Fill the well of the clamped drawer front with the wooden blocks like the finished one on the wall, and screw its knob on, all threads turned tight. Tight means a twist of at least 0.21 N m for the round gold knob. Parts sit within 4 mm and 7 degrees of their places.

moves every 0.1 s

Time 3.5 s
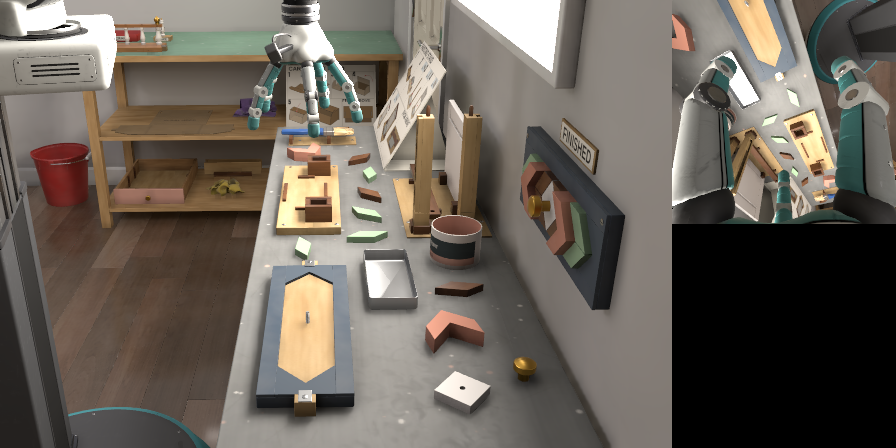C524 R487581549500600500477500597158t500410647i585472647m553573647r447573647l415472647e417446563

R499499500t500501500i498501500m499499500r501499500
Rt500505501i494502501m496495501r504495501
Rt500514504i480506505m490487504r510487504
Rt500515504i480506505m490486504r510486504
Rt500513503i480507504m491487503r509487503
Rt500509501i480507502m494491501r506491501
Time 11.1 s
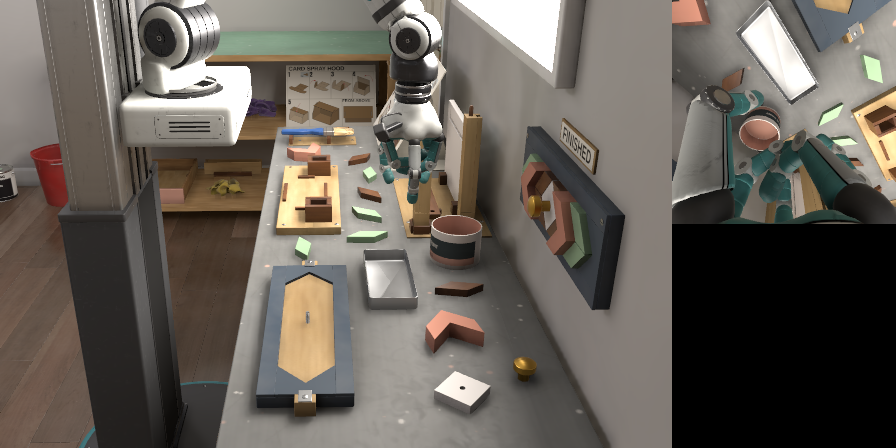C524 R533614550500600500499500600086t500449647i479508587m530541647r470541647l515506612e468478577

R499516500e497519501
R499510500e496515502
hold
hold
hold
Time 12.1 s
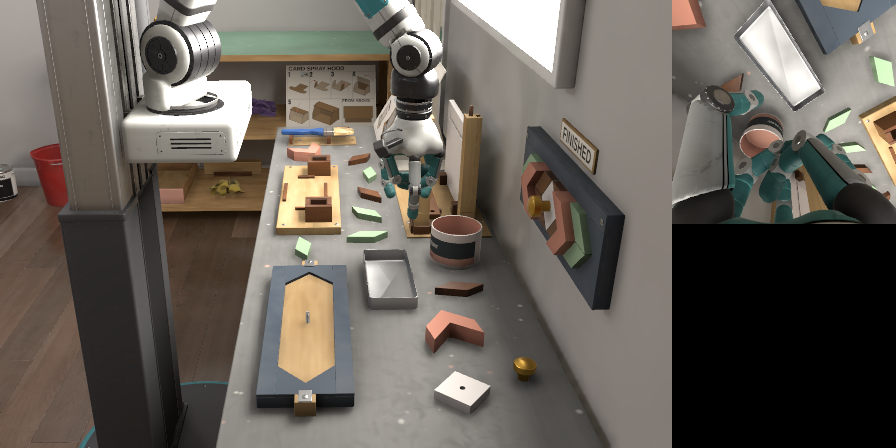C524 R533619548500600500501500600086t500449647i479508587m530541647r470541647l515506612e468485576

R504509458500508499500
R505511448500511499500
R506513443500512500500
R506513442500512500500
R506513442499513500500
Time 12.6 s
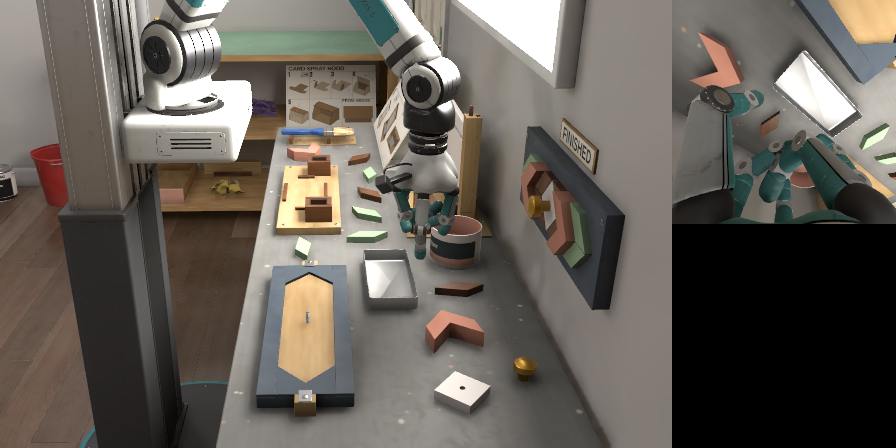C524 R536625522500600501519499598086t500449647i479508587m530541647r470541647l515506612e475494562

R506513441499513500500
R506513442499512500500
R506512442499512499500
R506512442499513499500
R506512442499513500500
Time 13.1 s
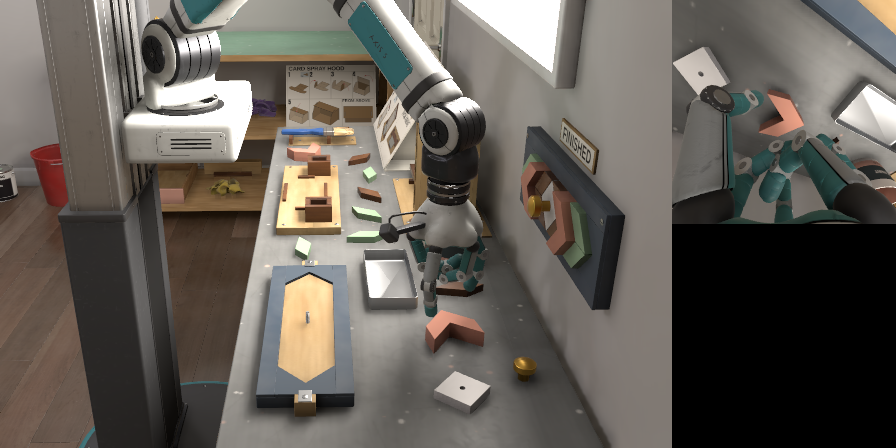C524 R540633487500600501544499590086t500449647i479508587m530541647r470541647l515506612e481511544

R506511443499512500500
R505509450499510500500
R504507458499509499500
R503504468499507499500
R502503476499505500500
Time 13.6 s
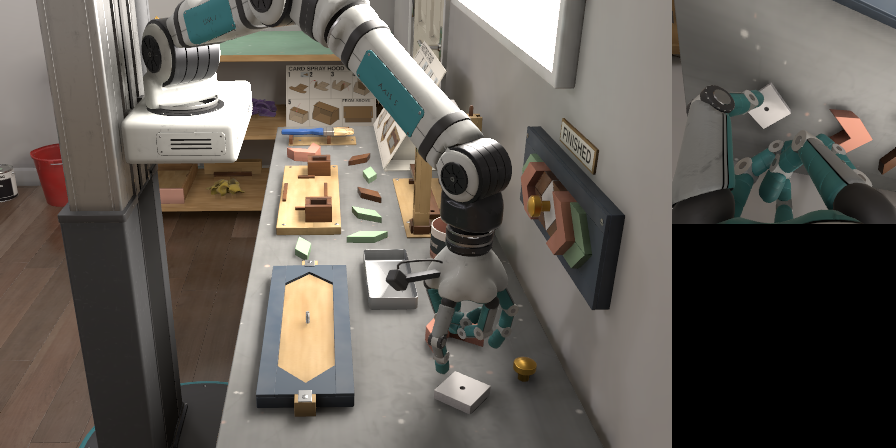C524 R543638461500600501559499580086t500449647i479508587m530541647r470541647l515506612e483531531

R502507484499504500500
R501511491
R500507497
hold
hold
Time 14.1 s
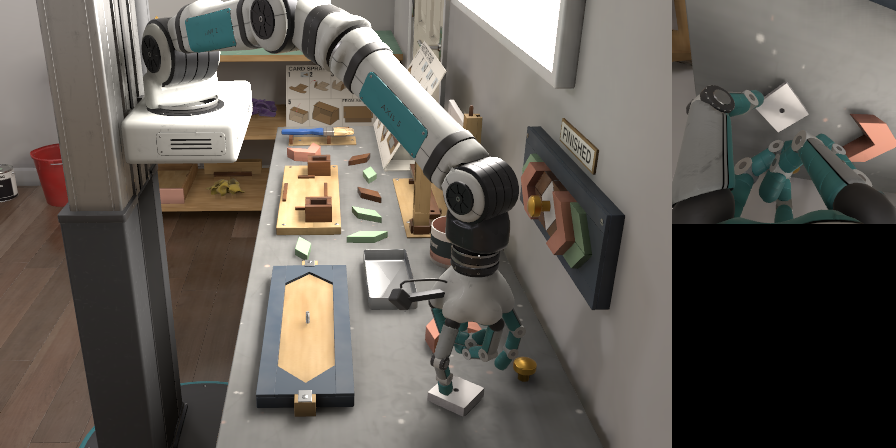C524 R544642456500600500562500578086t500449647i479508587m530541647r470541647l515506612e484538528

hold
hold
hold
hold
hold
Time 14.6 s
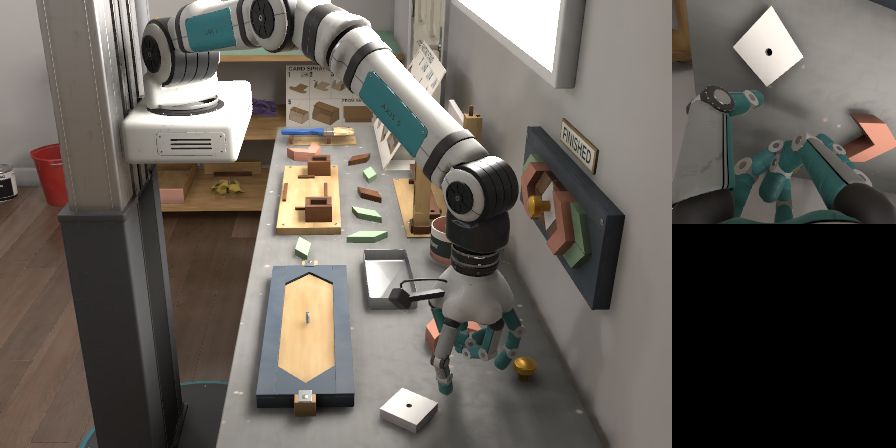C524 R544642456500600500562500578086t500449647i479508587m530541647r470541647l515506612e484538528

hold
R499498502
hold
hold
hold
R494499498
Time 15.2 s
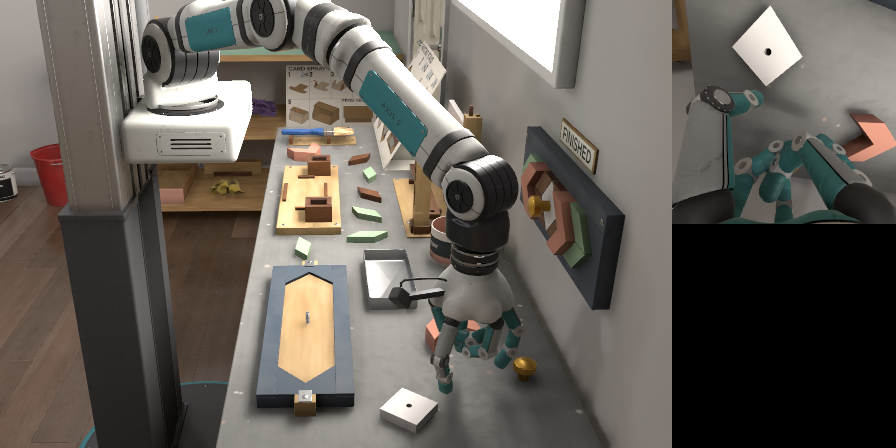C524 R544642457500600500562500578086t500449647i479508587m530541647r470541647l515506612e484538528

R488498495
R478498491500499500500
R471498487
R468498486500498500500
R469499487
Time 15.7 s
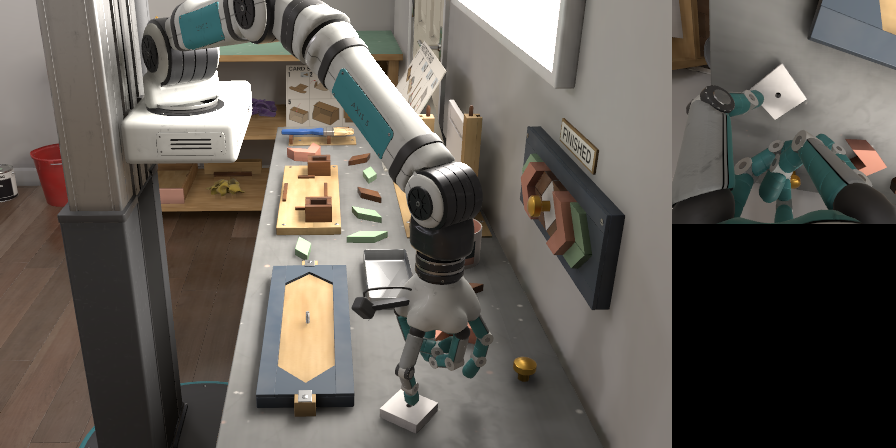C524 R531642450500600500560500580086t500449647i479508587m530541647r470541647l515506612e479534526

R477499490500499500500
R485499494
R492499498
hold
hold
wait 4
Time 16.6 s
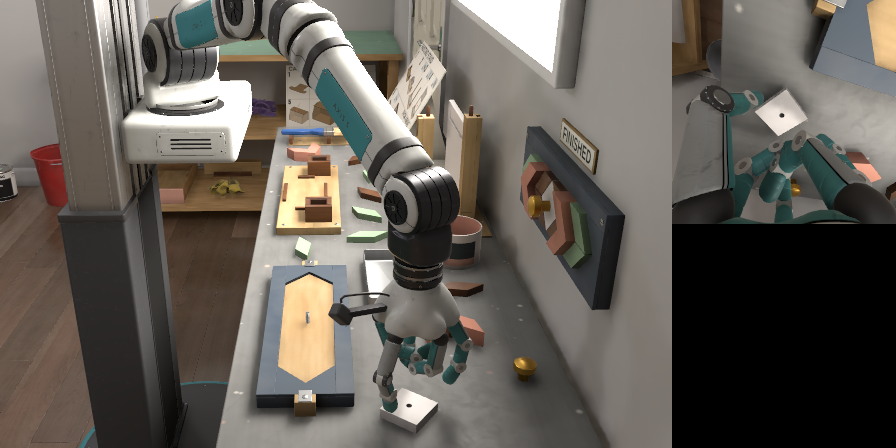C524 R525642448500600500560500580086t500449647i479508587m530541647r470541647l515506612e475533524

R499507501
R498515500
R498518501
R499515501
R500511501
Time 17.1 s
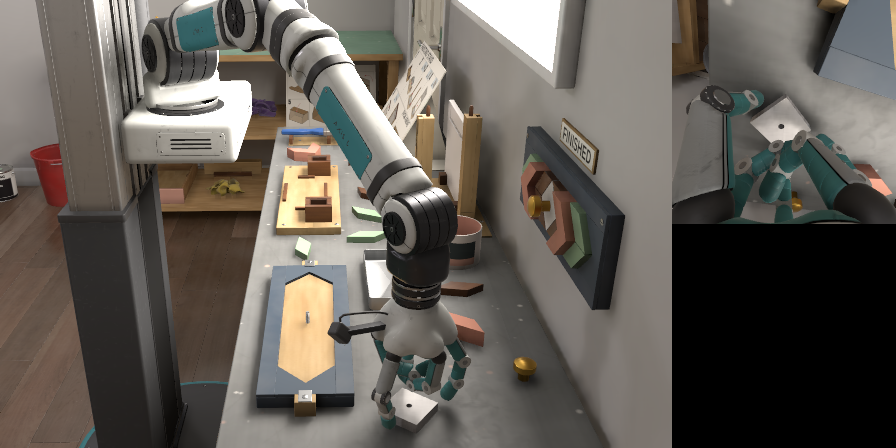C524 R525648448500600500560500580086t500449647i479508587m530541647r470541647l515506612e476538523

R500506500
R499503501
Rr499500500
hold
Rm500500501r498500501
R499501501l504500493
R499498501t500501499
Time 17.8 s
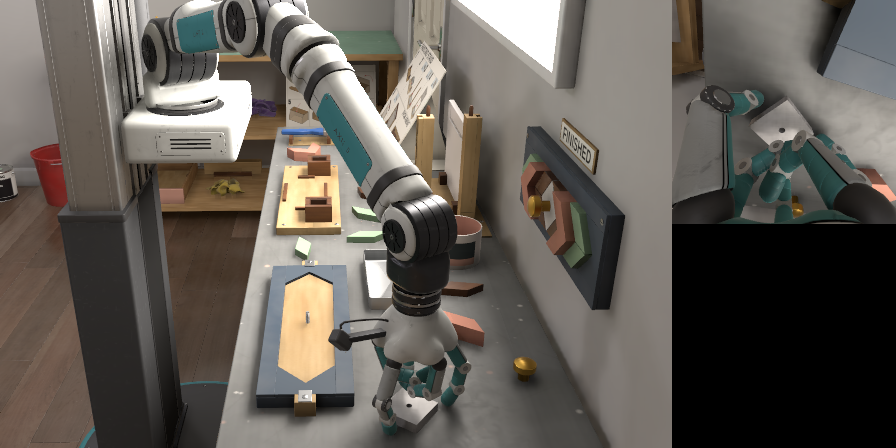C524 R525651447500600500560500580086t500449647i479508587m530541647r470541647l514505612e476539522

R499497501t500500499l504500494
R499496501t500499500
Rr501500500
Rm500500499
Rr501500499
R499499501t500508500m496495499r505495499
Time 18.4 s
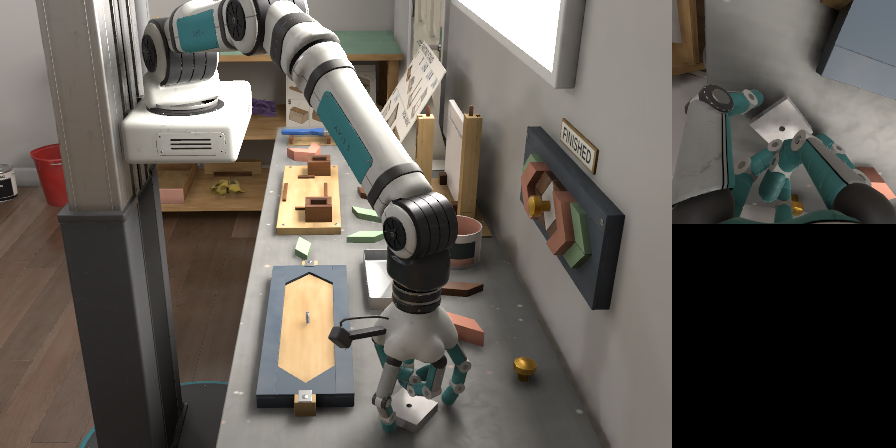C524 R525650447500600500560500580086t500448646i479507588m530541647r470541647l514505613e476538522

Rt500507501m497496501r504496500l504501494
Rt500507501
Rt500508500m498497501r502496501
Rt500509500m497496500r503496501
Rt500508499m497495500r503496500
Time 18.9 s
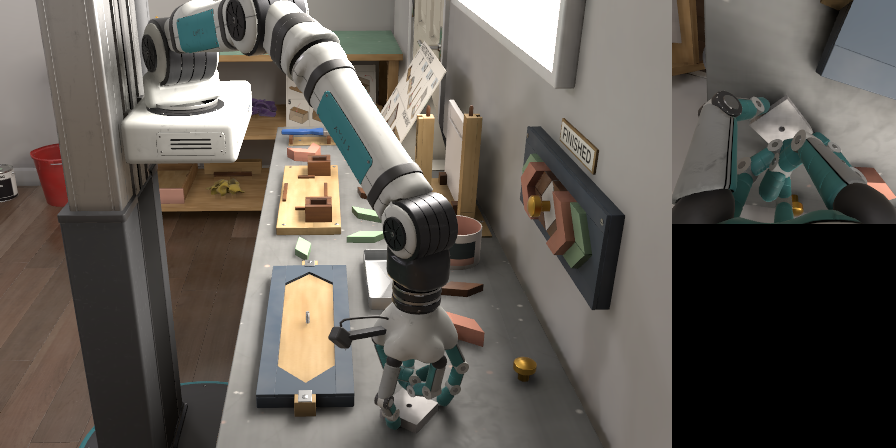C524 R525650448500600500560500580071t500459647i479507588m526536647r474536647l514505614e476538522

Rm497495500r504495500
Rm497495499r504495499
Rt500503499m496495499r503494499
Rt500505499m496495499r503494499
Rt500508498m498495499r502495499
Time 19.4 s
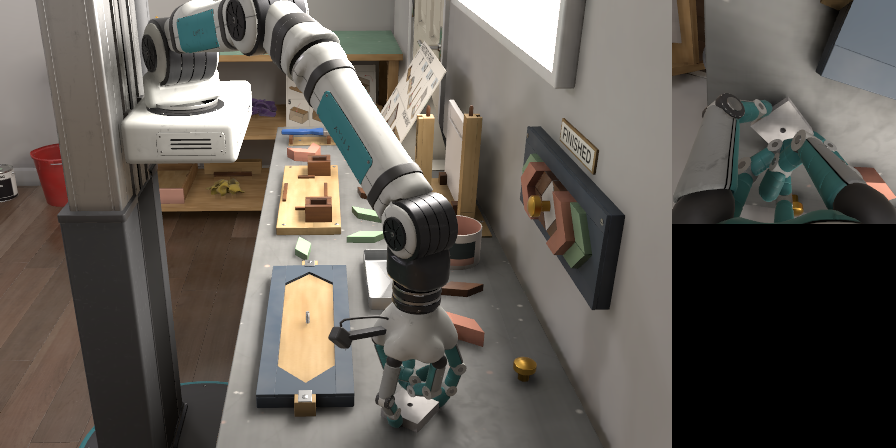C524 R525650448500600500560500580060t500463647i479507588m522532647r478531647l514505614e476538522

Rt500510497r501496499
Rt500512496m500496499
R499497501t500506498i501499504r500496499l502501496
R499490501m501495499r500495499
R498481502t500504499m501496499r499494499
R493471509l502501496
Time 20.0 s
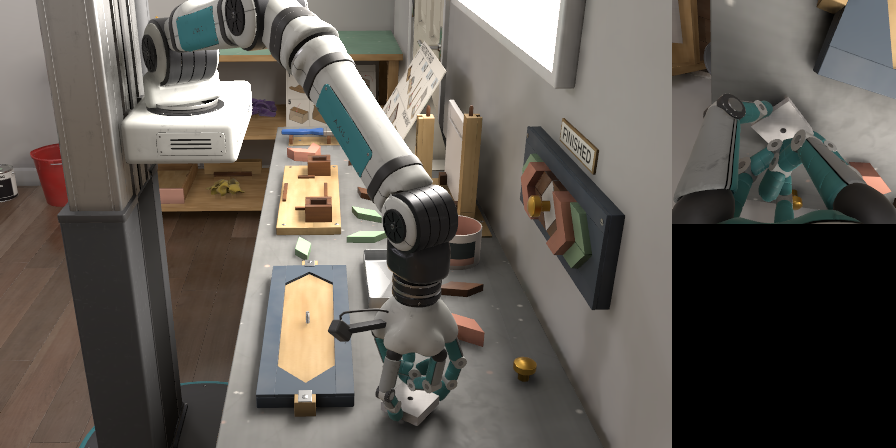C524 R525646448500600500560500580060t500464647i479507588m523532647r478532647l514504614e476535523

R486466518500501500500m501497500r499495499
R478474531500502500500t500506498m502497500r499496499
R471488541500503500500
R466496548500504500500
R463498551500504500500
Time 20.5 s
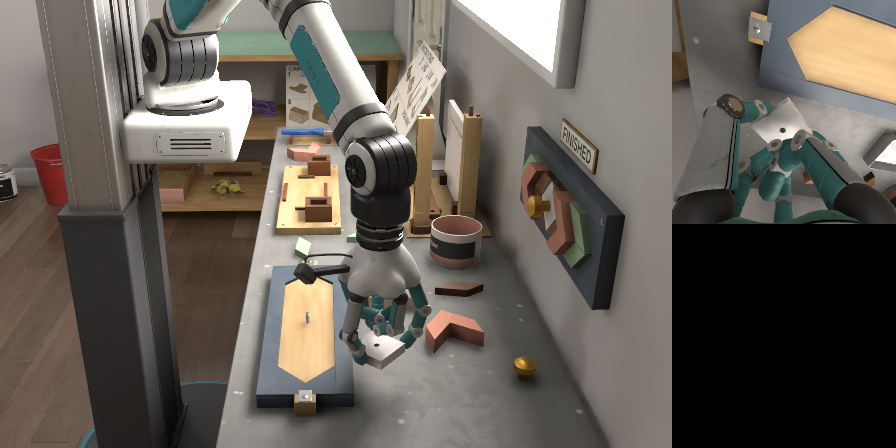C524 R513636465500600499564500577061t500464647i479507588m524532648r477531647l514504614e469511533

R462499552501504500500
R462500553501504500500
R464500550501504501500
R467500545501504501500
R476504533
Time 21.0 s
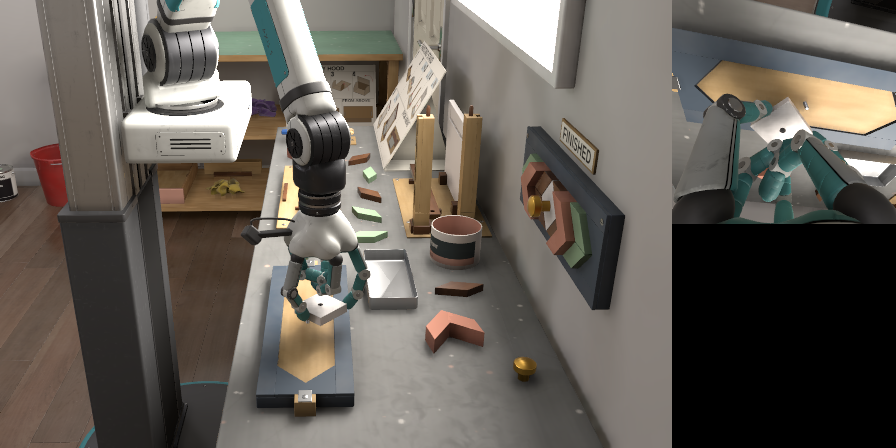C524 R495636489500600499569500573061t500464647i479507588m524532648r477531647l514504614e460495546

R486509519500501500500
R494508508
hold
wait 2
R499499501
hold
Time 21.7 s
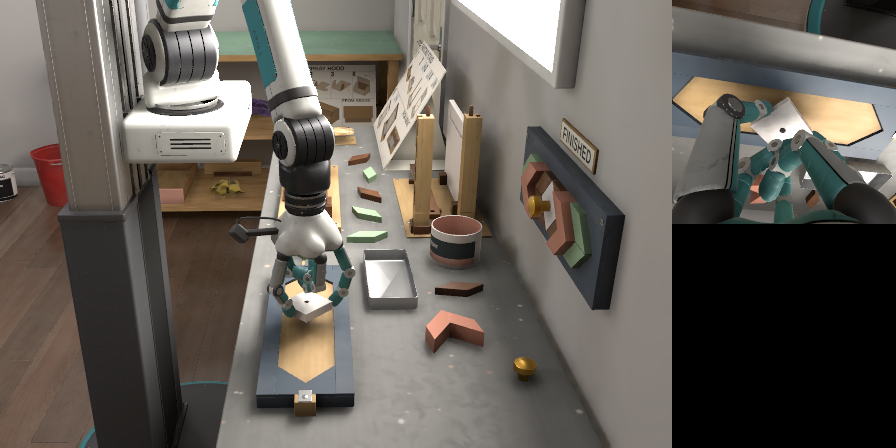C524 R490639497500600500570500572061t500464647i479507588m524532648r477531647l514504614e459494547

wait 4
R500500500
hold
hold
hold
R500500501500499500500
R500501502500498500500
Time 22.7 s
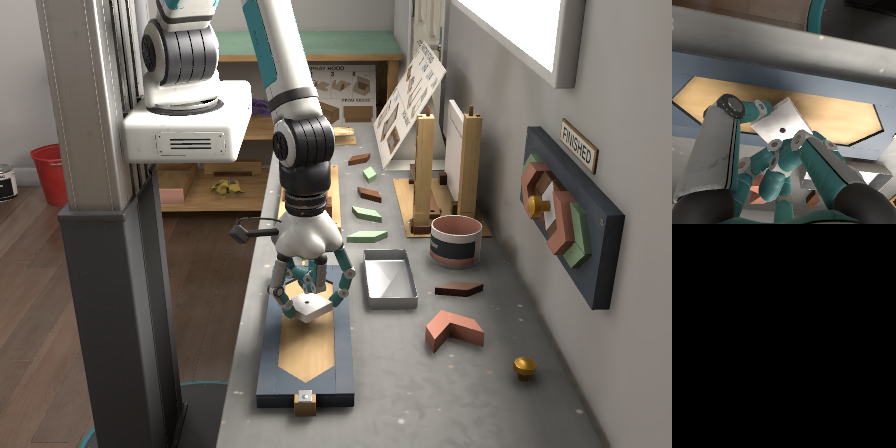C524 R490640496500600500569500572061t500464647i479507588m524532648r477531647l514504614e459494547

R500502501
R500503501
R500503501
R499503501
hold
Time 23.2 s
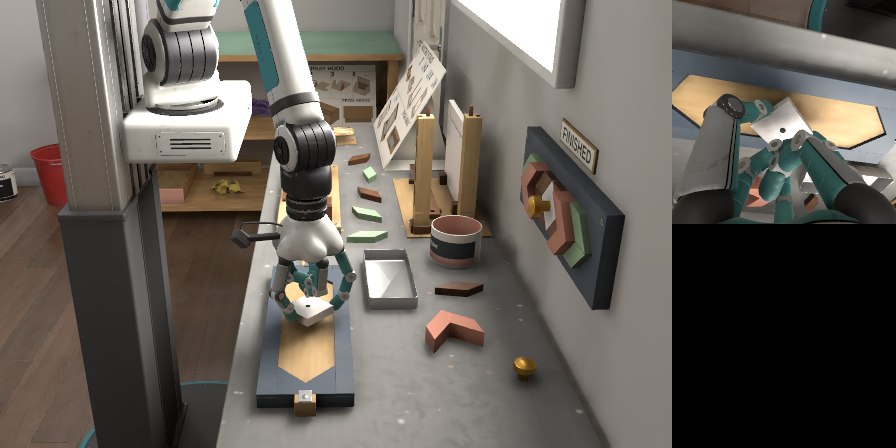C524 R490641497500600500568500573061t500464647i479507588m524532648r477531647l514504614e460495546

hold
hold
R500502501
R500505501
R499507500
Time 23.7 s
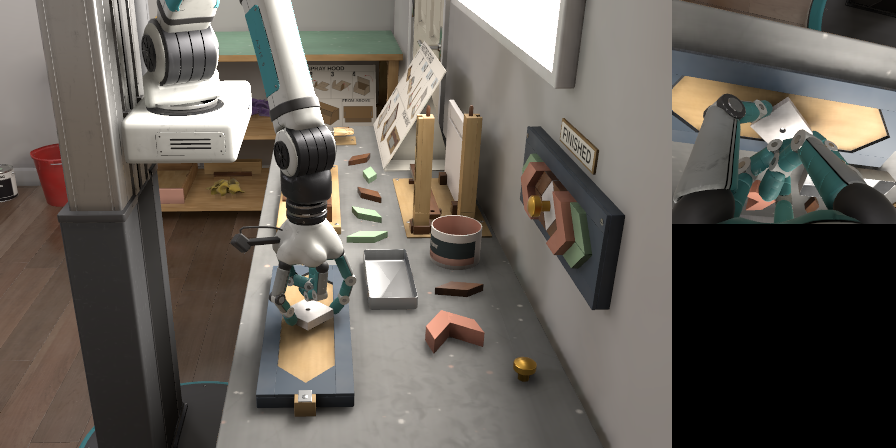C524 R490643497500600500568500573061t500464647i479507588m524532648r477531647l514504614e460496545

R499506500
R499504501
R500502501
Rr500498500
Rm500497499
R499501501m499496499
Rr499498500
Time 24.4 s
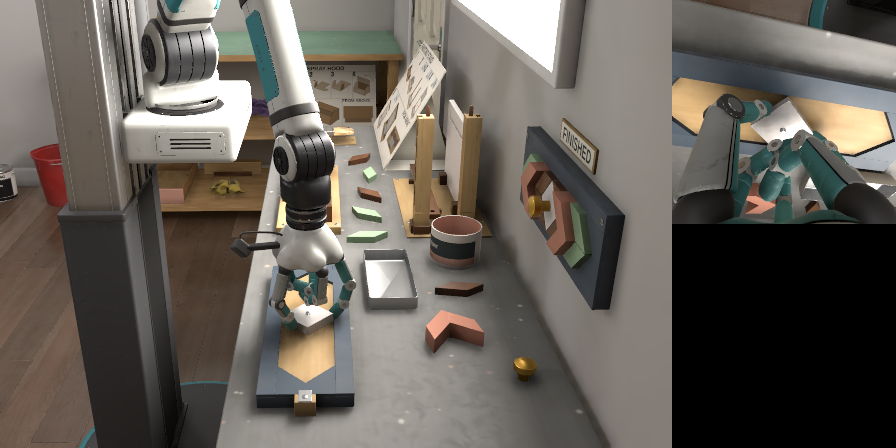C524 R490645497501600500569500573061t500464647i479507588m524532647r477531647l514504614e461497544

Rt500496500m502502500r498502500
Rt500497499
hold
Rt500496500m502502500r498504501
Rt500494500m501502500
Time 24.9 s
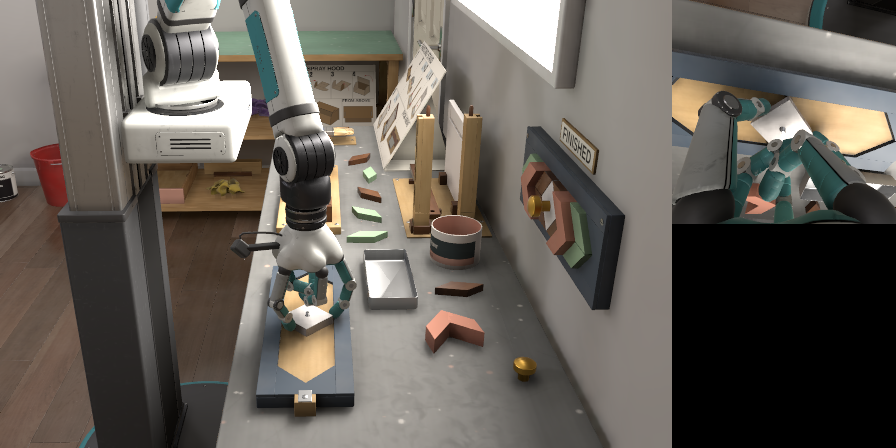C524 R490645497501600500569500573065t500460646i479507588m526534647r477531646l514504614e461497544

Rt500495501
Rr498504501
hold
Rr498504501
hold
Rr498504501
hold
Rr498504501
R500499501i501500505r496506502l507502485
R500493501r495508502
R500486502r494509502
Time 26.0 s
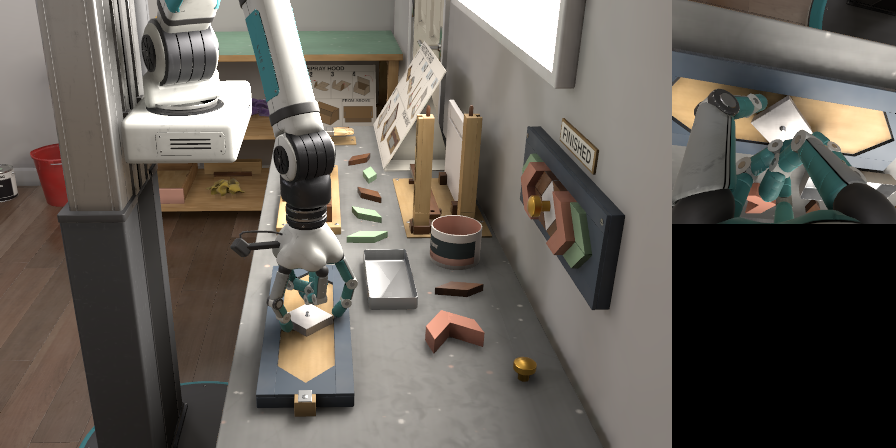C524 R490644497500600500569500573074t500455647i479507588m527535648r473537648l514505612e461496544

R501483507i501499505r499502500l506502486
R504485514t500500499r501498499
R509491528500499500500m500501499r502496498
R513496541r502497499l506502486
R517499551500498500500
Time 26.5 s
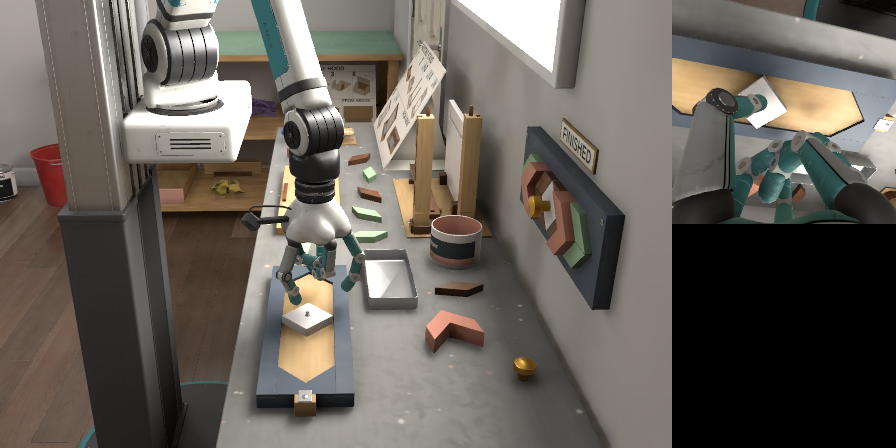C524 R494638508500600499568500573074t500455647i479507587m526536647r473537647l514505612e460490553

R519499556
R519499558501498500500
R519499558
R518500558501498500500
R517500558
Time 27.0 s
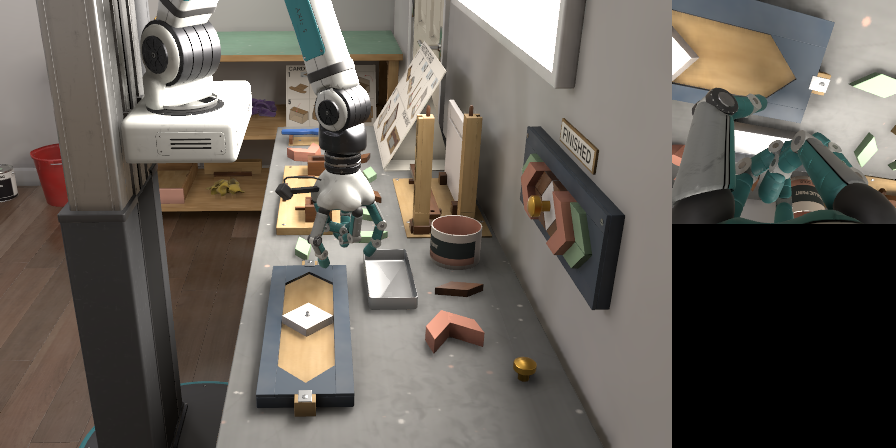C524 R504638536500600499566501575074t500455647i479507587m527536647r474536647l514505612e465486568

R516499559501498499500
R515499559
R513500559501498500500
R512500559
R511499559501498499500
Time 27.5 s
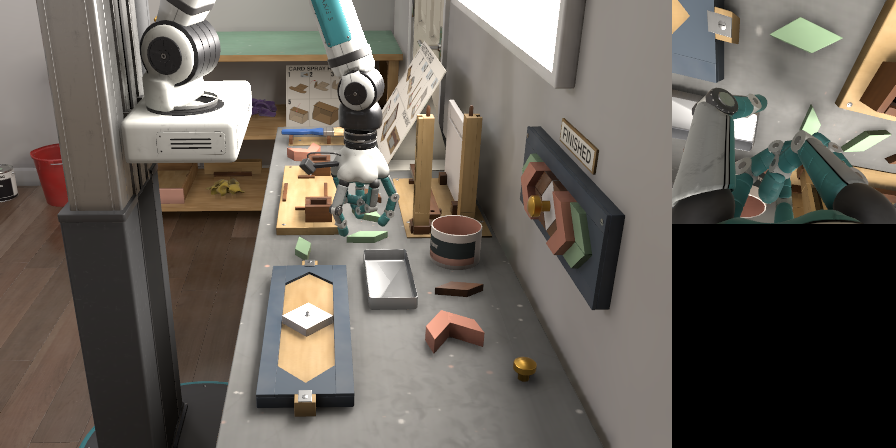C524 R512638567499600499563501578074t500455647i479507587m527536647r474536647l514505612e469484583

R510499560
R508499560501499500500
R507500560501498500500
R507500560
R506499560501498500500
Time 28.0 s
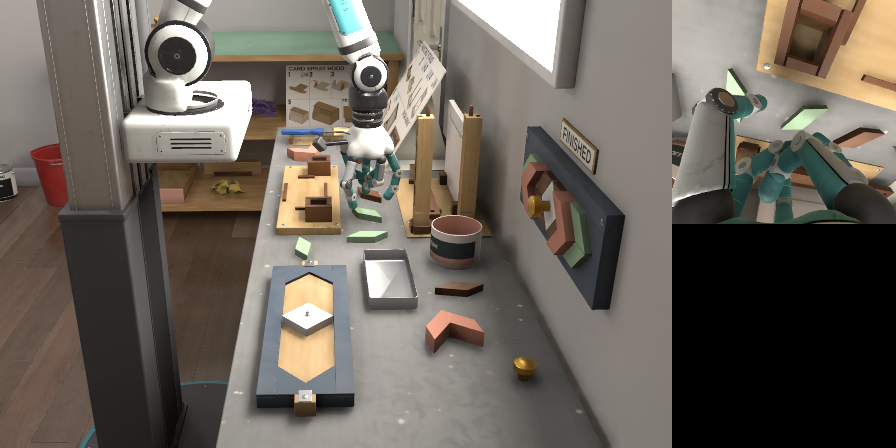C524 R517638603500600499561501580074t500455647i479507587m527536647r474536647l514505612e471485598

R505499560
R505499560502498500500
R504501554
R504502546501499500500
R503507530
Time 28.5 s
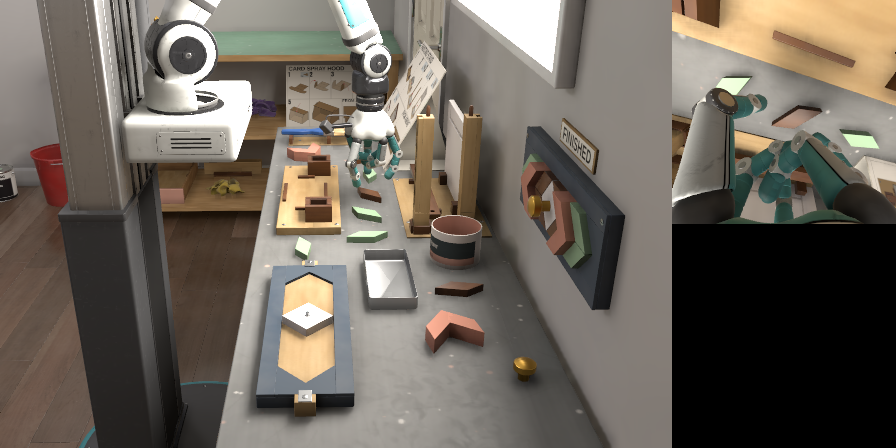C524 R520639633500600499558501581074t500455647i479507587m527536647r474536647l514505612e473488613

R502510514
R501507504
hold
hold
R499499499
hold
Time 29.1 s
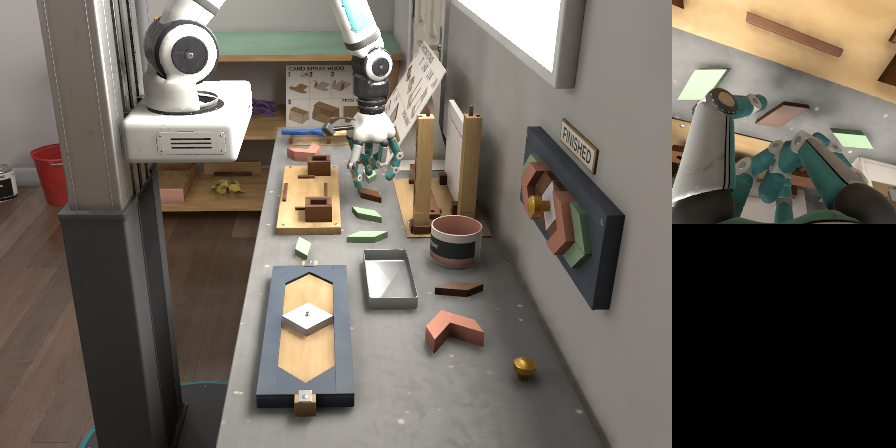C524 R520642637500600500558500581074t500455647i479507587m527536647r474536647l514505612e475490616

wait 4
R499499498
hold
hold
hold
Rt500512500m493490500r507490500
hold
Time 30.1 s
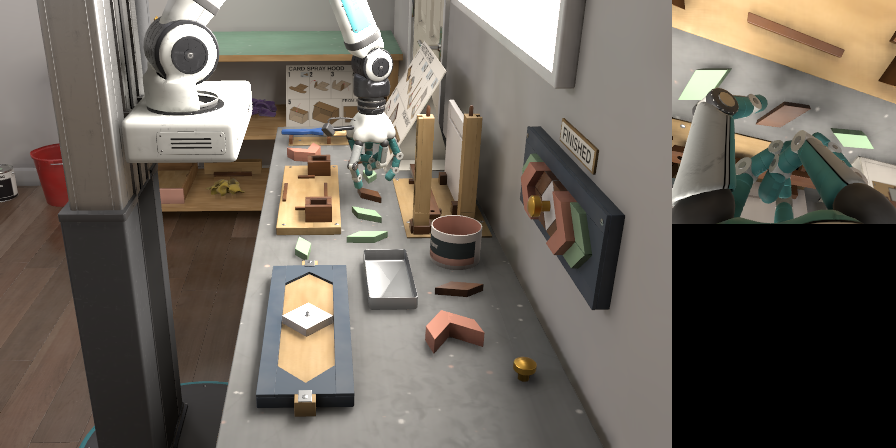C524 R520642637500600500558500581073t500455647i479507587m526536647r474536647l514505612e475490615

hold
hold
hold
hold
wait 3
R498504499l504501494
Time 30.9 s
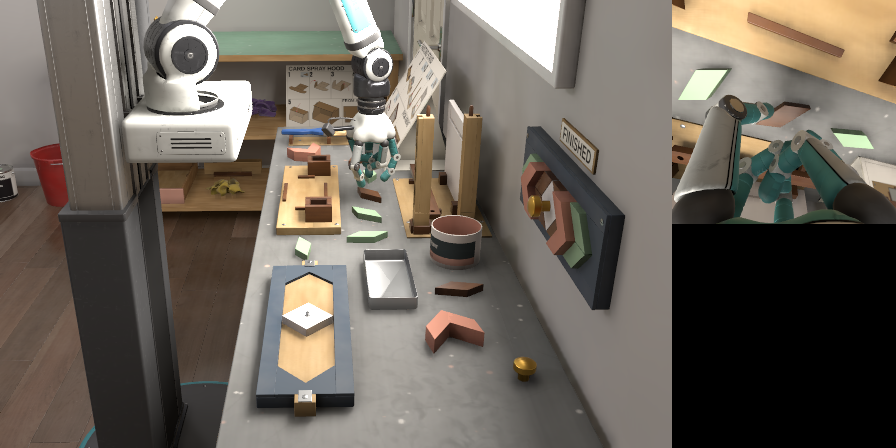C524 R520642637500600500558500581050t500467646i479507587m520526647r481527647l514505612e476490615

R497509499
R497512499
R498513499l504501494
R499512499
R499509499
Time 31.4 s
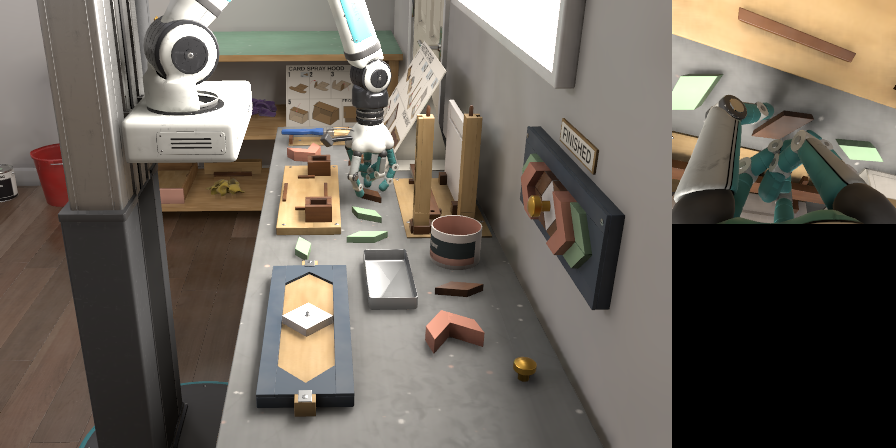C524 R520648637500600500558501581050t500467646i479507588m520526647r481527647l514505613e480494618

R499504499
R499501499
hold
hold
Rt500503502m498497501r502497501
hold
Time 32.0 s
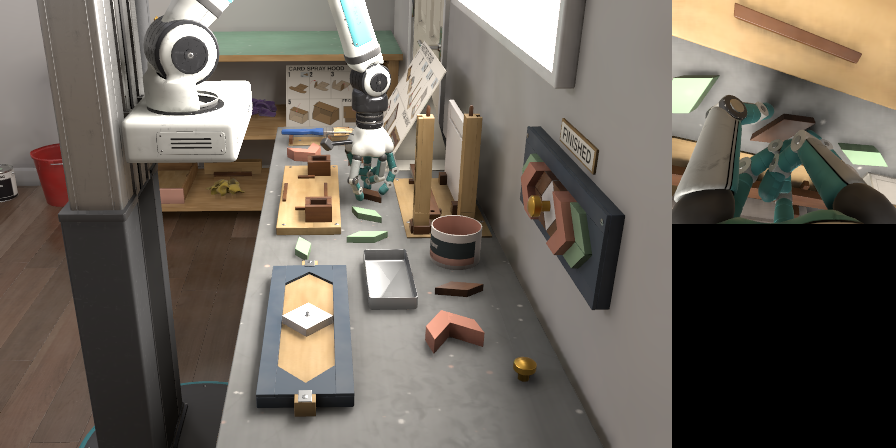C524 R520650637500600500558500581050t500467647i479507588m519526647r481526647l514505613e481495618

Rt500504502
Rt500507500m498497501r502497501
Rt500508498m498497500r502497500
Rt500508498m498497500r503496500
Rm497496500r503496499
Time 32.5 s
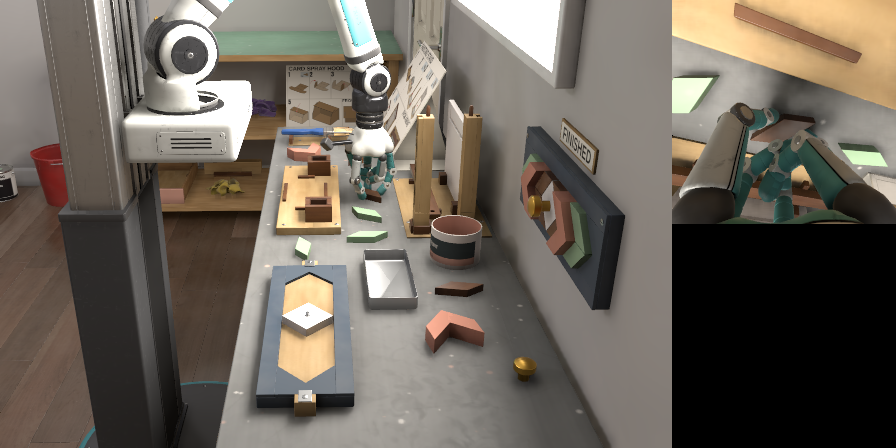C524 R520650637500600500558500581035t500477647i479507588m516522648r484522648l514505613e481495618

Rm497496500r503495499
Rm497496499r503495499
Rt500503499m496494498r504495498
Rt500505497m495494497r504494497
Rt500506497m495494497r504493497
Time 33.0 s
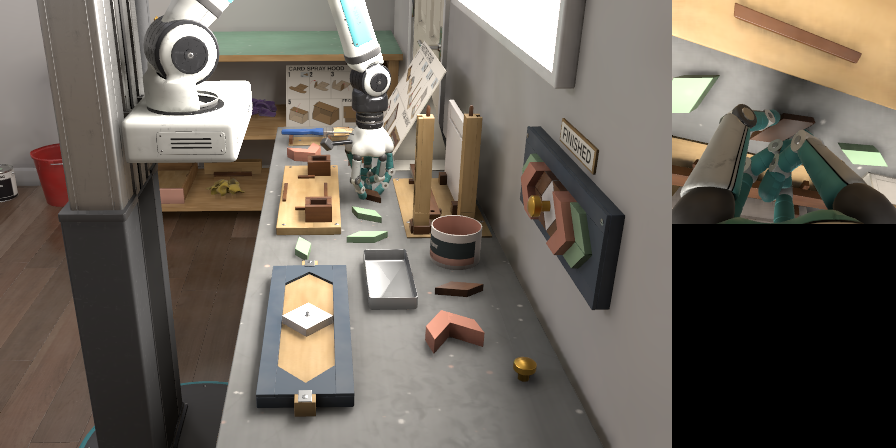C524 R520650637500600500558500581028t500478647i479507588m512518648r488518647l514505613e481495618

R499498499i501499504m498496498r501496498l502501496
R499491499m500496498r501496498
R499482498r500496498
R499474489m501495498r500495498l502501496
R498472476500501500500
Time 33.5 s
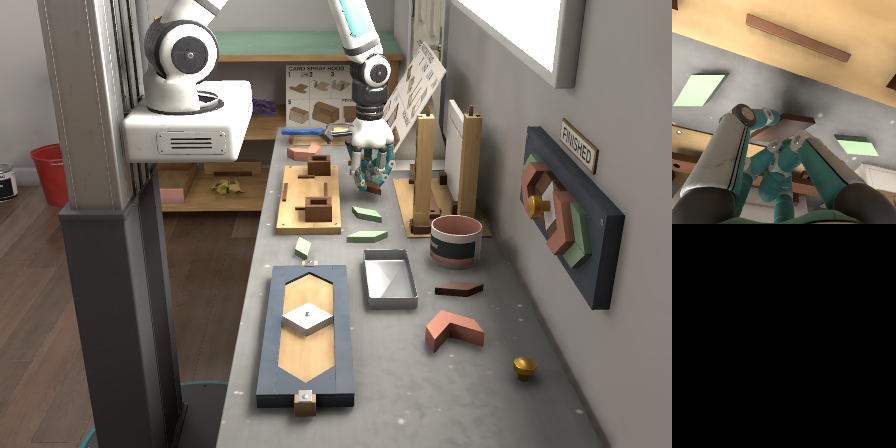C524 R520645636500600500558500581027t500478647i479507588m512518647r488517647l514505614e476490615

R497480459
R495491445500502500500
R495497438500502500500
R495499437500502500500
R494500438499502500500
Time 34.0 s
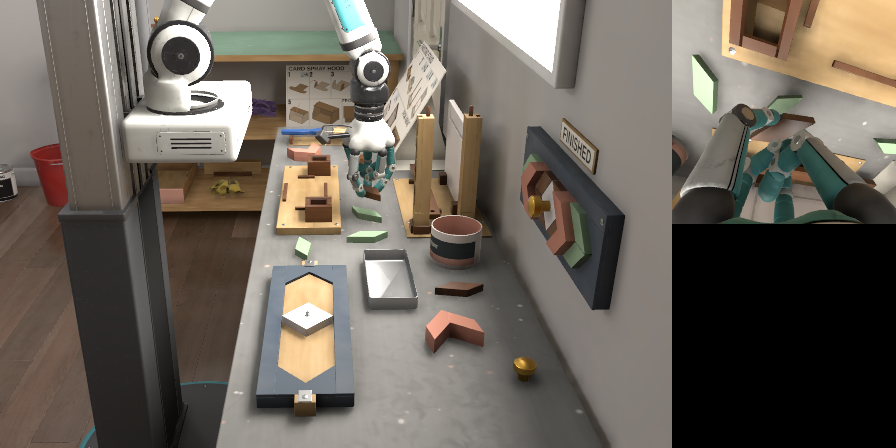C524 R518638607500600501561499579027t500478647i479507588m512517647r488517647l514505614e471485600

R493500438499502500500
R491499438499502500500
R490499438499502500500
R488500438499502500500
R486500438499503500500
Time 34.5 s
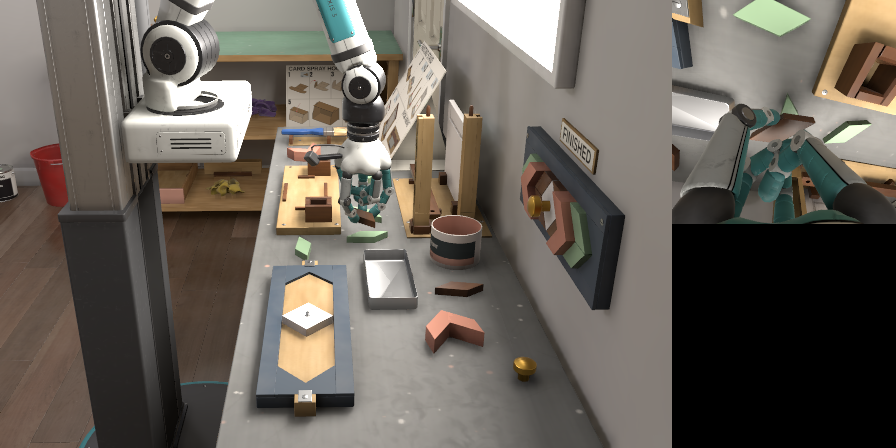C524 R513638574500600501564499577027t500478647i479507588m512517647r488517647l514505614e469484584

R484500439
R483500440499502500500
R481500440499502500500
R479500441499502500500
R479500441499502500500
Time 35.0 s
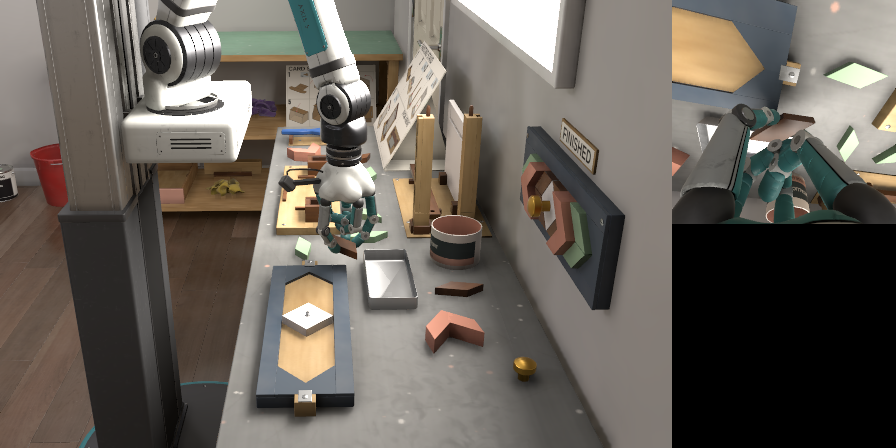C524 R503638542500600501567499574027t500478647i479507588m512517647r488517647l514505614e464485569

R479500442499502500500
R481500447499502500500
R483501454499502501500
R489506469
R494509484
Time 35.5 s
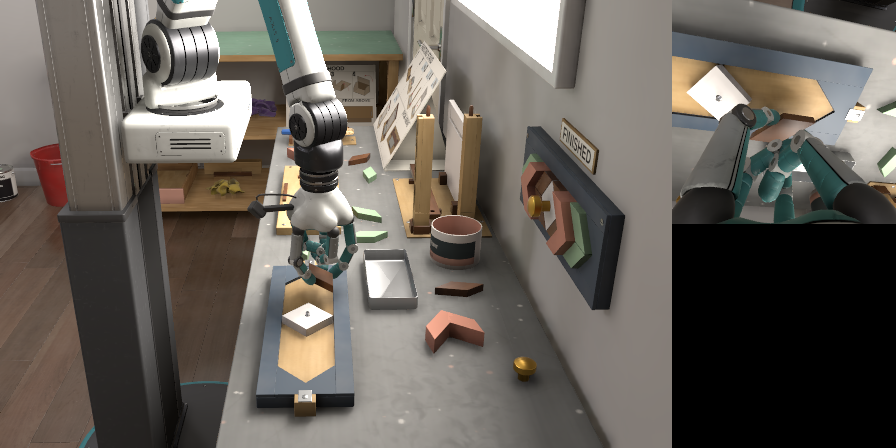C524 R494639517500600501569499572027t500478647i479507588m512517647r488517647l514505614e461489556

R498507494499500500500
hold
hold
R499499501499500500500
hold
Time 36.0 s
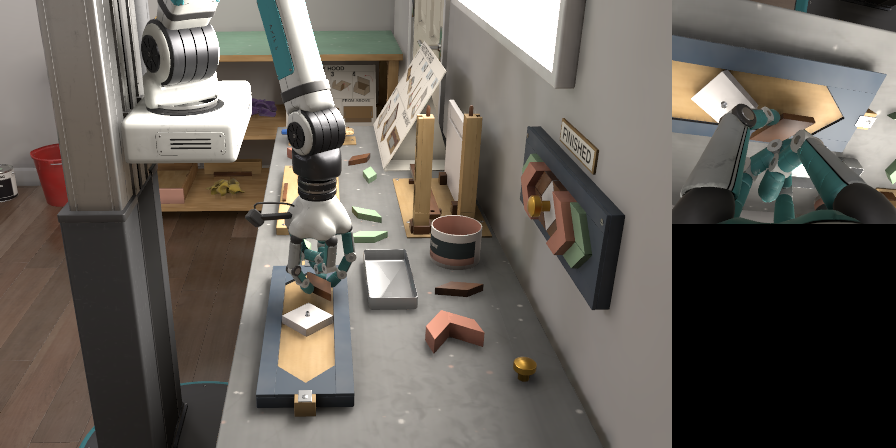C524 R494641515500600500569500572027t500478647i479507588m512517647r488517647l514505614e462490555

hold
R500499500
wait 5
R500500501
hold
R499499501
R499499501
hold
hold
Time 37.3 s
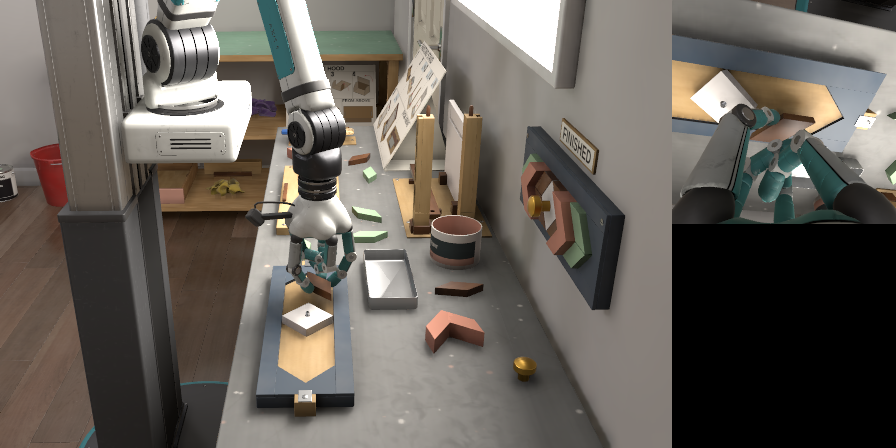C524 R494641516500600500569500572027t500478647i479507588m512517647r488517647l514505614e462490555

R500500501500501500500
R500501502
R499503501
R499506501
R499507500
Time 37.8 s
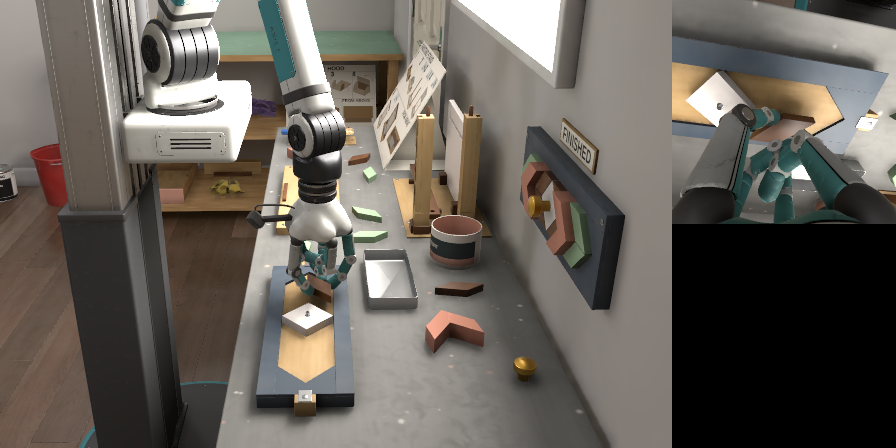C524 R494643516500600500570500571027t500478647i479507588m512517647r488517647l514505614e463491554

R500506500
R501503500
R501501501
hold
R500499501
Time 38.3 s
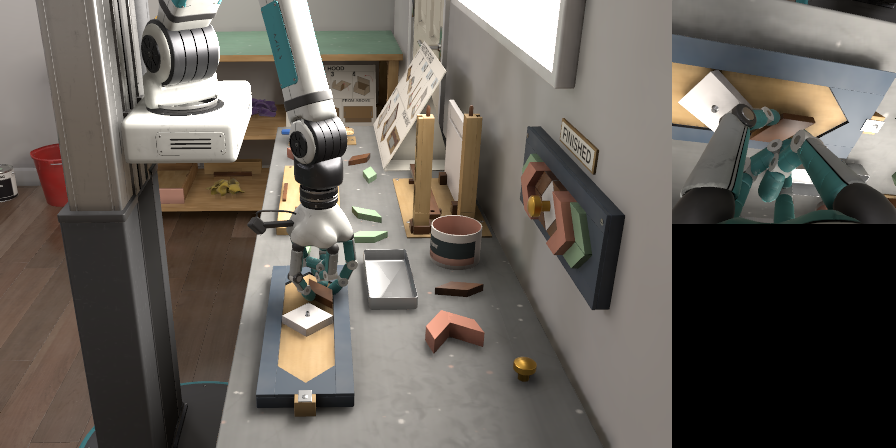C524 R494645516500600500570500571027t500478647i479507588m512517647r488517647l514505614e464492553

hold
hold
Rt500497499m501502500r499502500
hold
Rt500497500
Rt500497500m501501500r499501500
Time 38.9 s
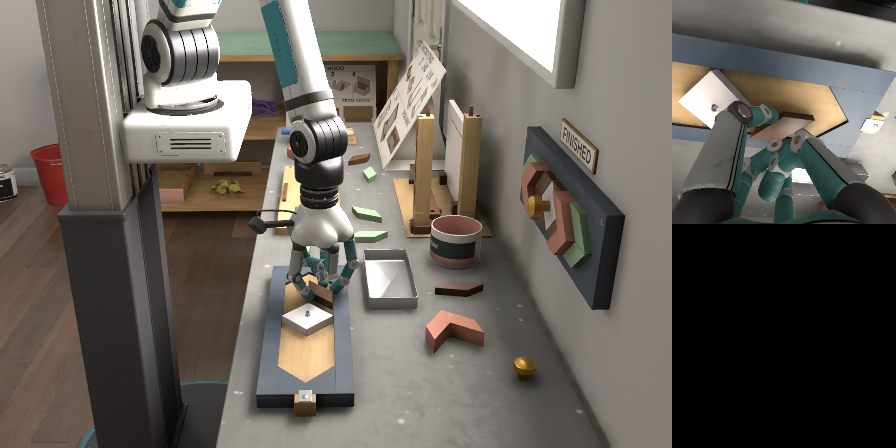C524 R494645516500600500570500571032t500474647i479507588m513519647r487519647l514505614e464492553

Rt500497500m501501500r498501500
Rt500497500m502501500
Rt500497500r498501500
Rt500497500m501501500r499502500
Rt500497500m501502500r499502500
Rt500497500
Rr499502500
Rm501502500
R499498500i501500505m504505500r496505500l507502485
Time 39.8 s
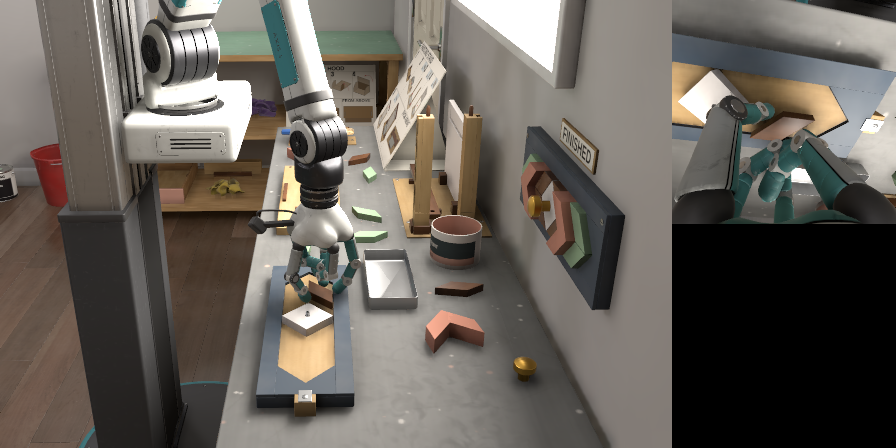C524 R494645516500600500570500571041t500468647i479507588m516522647r484522647l514505614e464492553

R499492500
R500485501500501500500
R501483506500502500500l506502486
R503485514500504500500i501499506
R508491529500508500500
